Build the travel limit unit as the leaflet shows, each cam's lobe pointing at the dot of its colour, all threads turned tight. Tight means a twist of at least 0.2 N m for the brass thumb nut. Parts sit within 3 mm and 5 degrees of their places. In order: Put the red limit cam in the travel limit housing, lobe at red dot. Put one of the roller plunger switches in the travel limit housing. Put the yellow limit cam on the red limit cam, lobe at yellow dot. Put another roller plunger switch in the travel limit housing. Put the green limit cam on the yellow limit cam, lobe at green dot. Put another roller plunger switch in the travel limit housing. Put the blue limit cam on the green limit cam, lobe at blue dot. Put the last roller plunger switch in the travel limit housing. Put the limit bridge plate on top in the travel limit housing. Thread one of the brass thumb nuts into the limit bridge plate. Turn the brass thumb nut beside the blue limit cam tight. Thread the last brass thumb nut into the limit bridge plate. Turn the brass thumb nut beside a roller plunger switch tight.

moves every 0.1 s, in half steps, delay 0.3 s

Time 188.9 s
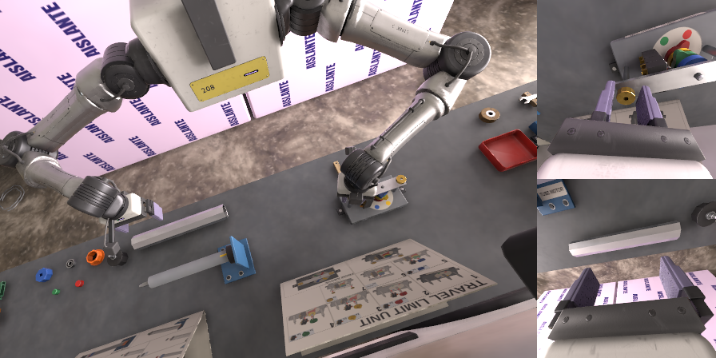C563 R378663301500600500404500471094e308623341 L528690319499600500599501516035e586627374

L500500500501382498500
L500500500501382498500e496514505
L498500499500382500500
L500500500500382500500
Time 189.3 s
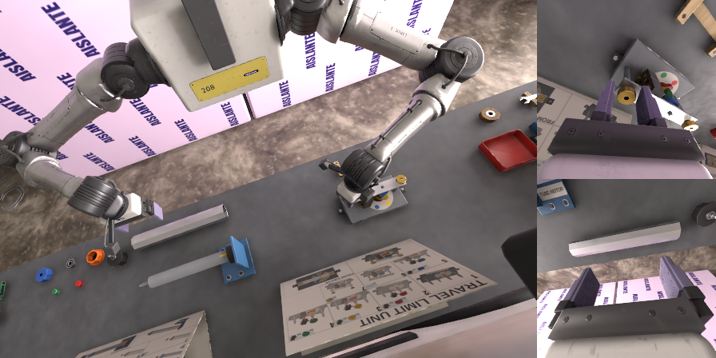C563 R378663301500600500404500471094e308623341 L528690319499600500552500586035e585631376

L499502502500382500500
L498500499500382500500
L498500499500382500500
L500500500500382500500
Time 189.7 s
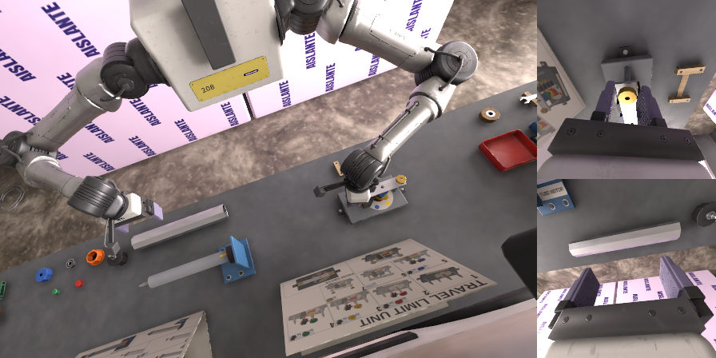C563 R378663301500600500404500471094e308623341 L528689319500600500479500598035e584635378

L500500500500382500500e495516506
L500500500500382500500
L500500500500382500500
L500500500500382500500
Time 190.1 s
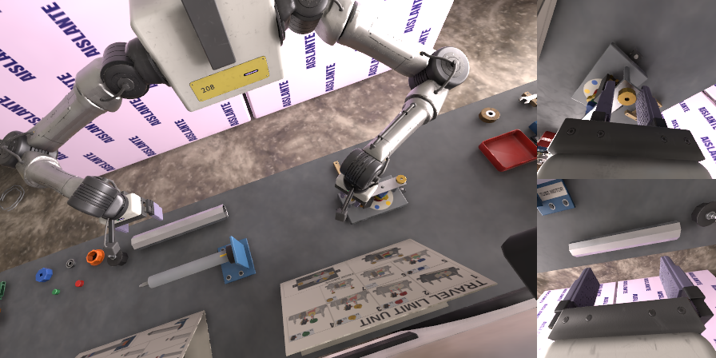C563 R378663301500600500404500471094e308623341 L528690319500600500412500547035e582639380

L500500500501382498500
L500502500500382500500
L500502500500382500500
L500500503500382500500e488522508
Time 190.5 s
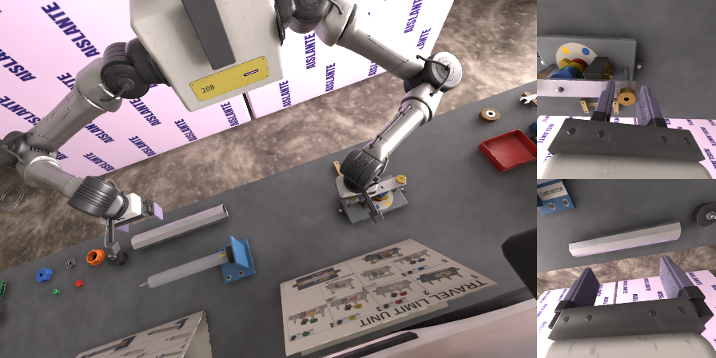C563 R378663301500600500404500471094e308623341 L528689319500600500407500463035e580644381

L500500500500382500500
L500500500500390500465
L500500500500426500500
L500500500500464500500
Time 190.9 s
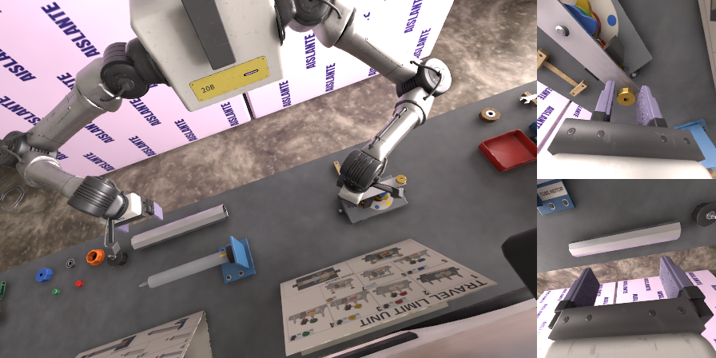C563 R378662301500600500404500471094e308623341 L528690319500600500467500405035e577650383

hold
hold
hold
hold
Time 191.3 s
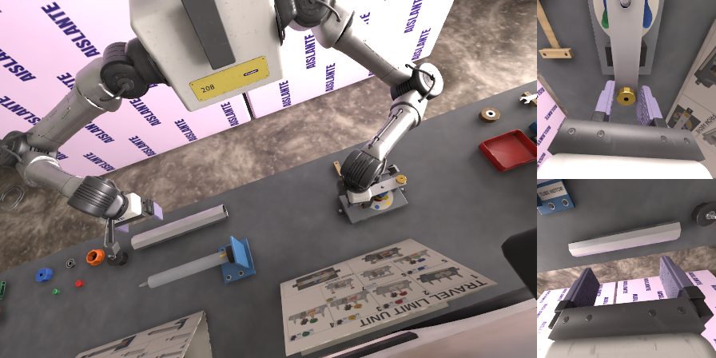C563 R378663301500600500404500471094e308623341 L528690319500600500513500401029e576653384

hold
hold
L498500499498548499500
L498500499498596499500
L498500499500618500500
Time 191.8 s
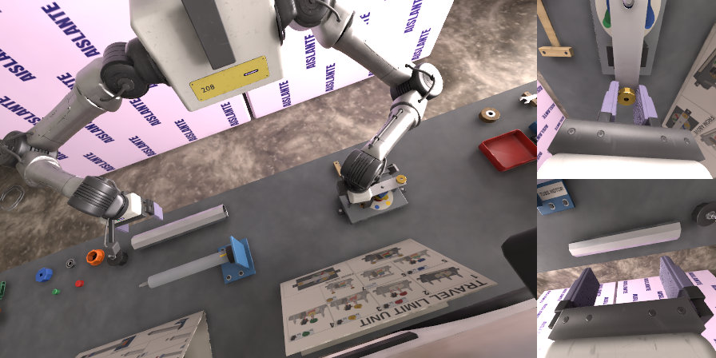C563 R378663301500600500404500471094e308623341 L528690319500600501513501401025e576653384

L498500499500618500500e519466489
L500500500500618500500
L500500500500620500500
L500500500500618500500
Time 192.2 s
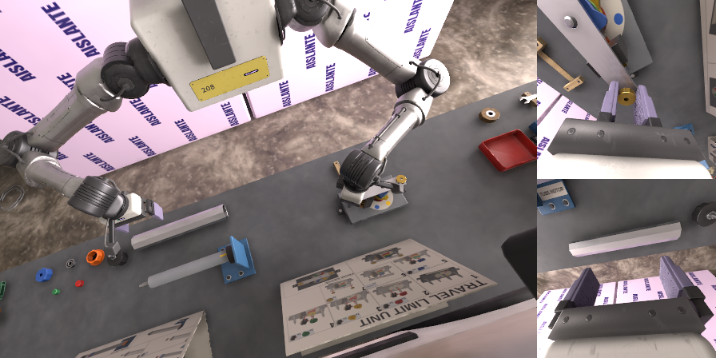C563 R379663301500600500404500471094e308623341 L528690319501600500441500420025e579647382

L500500500500618500500
L500500500500620500500
L500500500500620500500
L500500500500620500500
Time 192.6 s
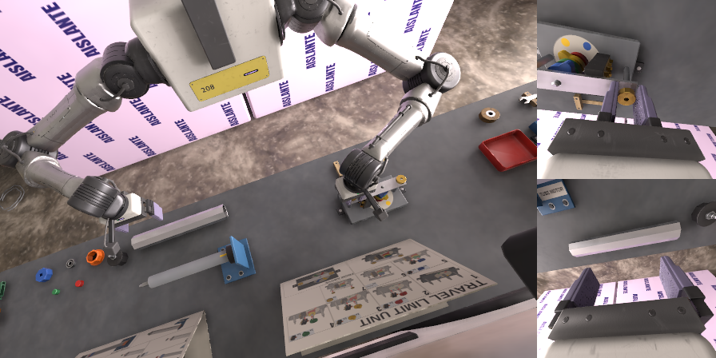C563 R378663301500600500404500471094e308623341 L528690319500600500400500504025e581642381

L500500500500618500500e509474489
L500500500500618500500
L501500498500620500500
L501500498500620500500
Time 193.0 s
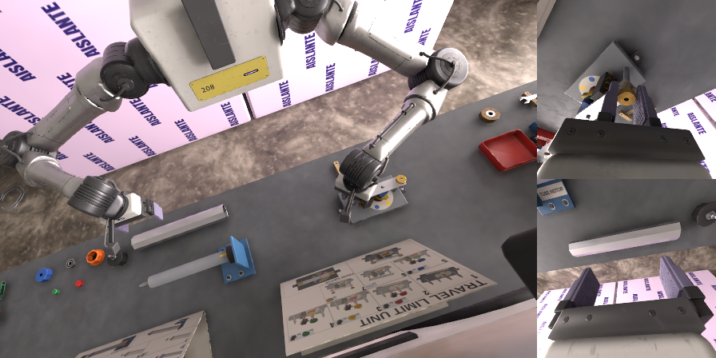C563 R378663301500600500404500471094e308623341 L528690319500600499431500572025e583637379

L501500498500620500500
L501500498500618500500
L501500498500618500500
L501500498500618500500e504476488
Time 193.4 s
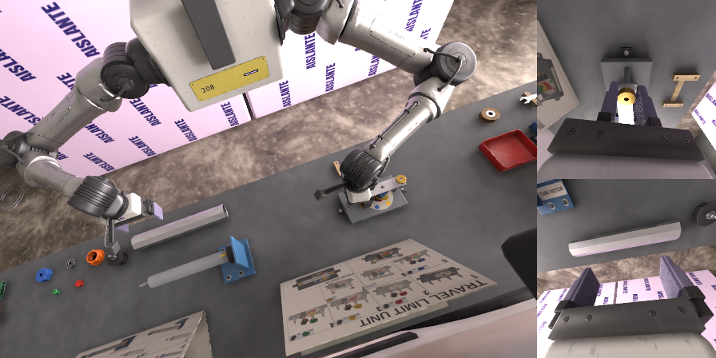C563 R378663301500600500404500471094e308623341 L527690319499600500522500598025e584633377

L501500498500620500500
L501500498498620499500
L501500498498618499500
L501500498500618500500
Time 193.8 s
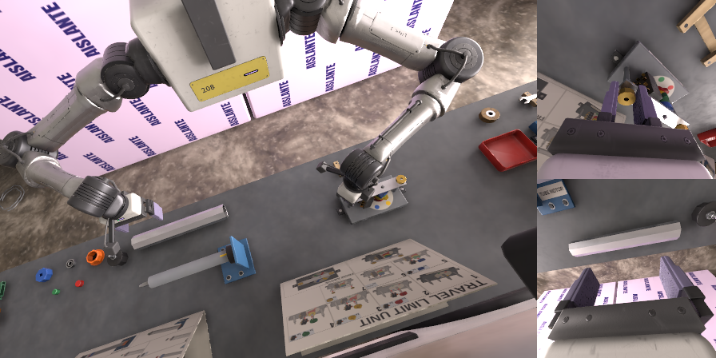C563 R379663301500600500404500471094e308623341 L528690319499600500583500556025e585628375

L501500498500612500510
L501500498500576500500
L500500497500536500500
L500500497500512500500
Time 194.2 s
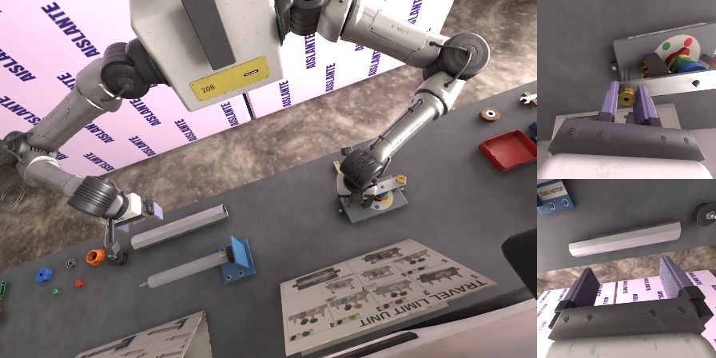C563 R378663301500600500404500471094e308623341 L528690319500600500595500468025e586625374

hold
hold
hold
hold
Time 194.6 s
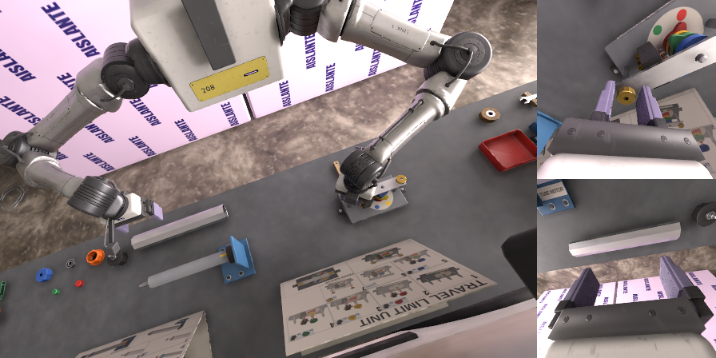C563 R378663301500600500404500471094e308623341 L528690319500600500591500459035e586624373

L500500500500452500500
L500500500500404500500e499508504
L499502502500382500500
L500500500500382500500
L500500500500382500500
